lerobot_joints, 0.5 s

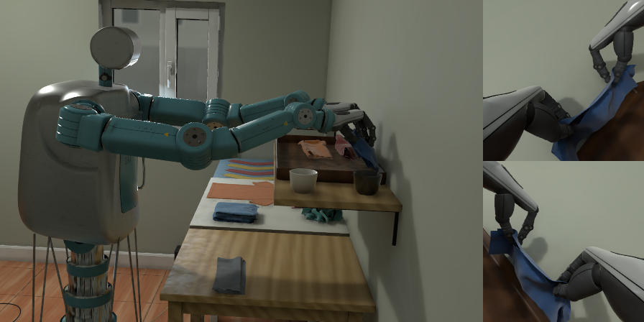R joints 86 7 -43 43 43 -31 5, 803 -81 442, 62 24 -75, 70 26 66, 0, tips 14 36 126, 18 50 125, 5 50 127. L joints 88 5 -47 39 44 -29 6, 805 64 442, 62 -25 -75, -70 27 -67, 0, tips 14 -35 125, 23 -47 125, 4 -47 126. Torso joints 326. Base. Camera 555 -1685 710, -5 98 -21, 100 6 4
{"right_j1.pos": 86.0, "right_j2.pos": 6.8, "right_j3.pos": -43.1, "right_j4.pos": 42.6, "right_j5.pos": 42.7, "right_j6.pos": -31.5, "right_j7.pos": 4.6, "right_grip.pos": 0, "right_thumb_x.pos": 14.0, "right_thumb_y.pos": 36.5, "right_thumb_z.pos": 125.6, "right_index_x.pos": 18.0, "right_index_y.pos": 49.6, "right_index_z.pos": 125.2, "right_middle_x.pos": 4.7, "right_middle_y.pos": 49.9, "right_middle_z.pos": 126.9, "left_j1.pos": 88.0, "left_j2.pos": 4.8, "left_j3.pos": -46.6, "left_j4.pos": 38.9, "left_j5.pos": 44.3, "left_j6.pos": -29.3, "left_j7.pos": 5.6, "left_grip.pos": 0, "left_thumb_x.pos": 14.2, "left_thumb_y.pos": -35.4, "left_thumb_z.pos": 125.1, "left_index_x.pos": 22.8, "left_index_y.pos": -47.3, "left_index_z.pos": 124.7, "left_middle_x.pos": 3.6, "left_middle_y.pos": -47.1, "left_middle_z.pos": 125.6, "t1.pos": 325.9, "forward.pos": 0.0, "left.pos": 0.0, "turn_left.pos": 0.0}

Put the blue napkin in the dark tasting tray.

{"right_j1.pos": 84.2, "right_j2.pos": 7.3, "right_j3.pos": -43.1, "right_j4.pos": 44.1, "right_j5.pos": 40.1, "right_j6.pos": -30.7, "right_j7.pos": 6.7, "right_grip.pos": 0, "right_thumb_x.pos": 17.1, "right_thumb_y.pos": 60.8, "right_thumb_z.pos": 116.4, "right_index_x.pos": 19.3, "right_index_y.pos": 35.1, "right_index_z.pos": 119.2, "right_middle_x.pos": 4.9, "right_middle_y.pos": 40.8, "right_middle_z.pos": 122.0, "left_j1.pos": 86.1, "left_j2.pos": 5.4, "left_j3.pos": -46.6, "left_j4.pos": 40.7, "left_j5.pos": 41.7, "left_j6.pos": -28.9, "left_j7.pos": 8.0, "left_grip.pos": 0, "left_thumb_x.pos": 17.2, "left_thumb_y.pos": -59.4, "left_thumb_z.pos": 116.5, "left_index_x.pos": 19.2, "left_index_y.pos": -35.0, "left_index_z.pos": 119.0, "left_middle_x.pos": 4.9, "left_middle_y.pos": -40.3, "left_middle_z.pos": 121.5, "t1.pos": 325.9, "forward.pos": -0.3, "left.pos": 0.0, "turn_left.pos": 0.0}
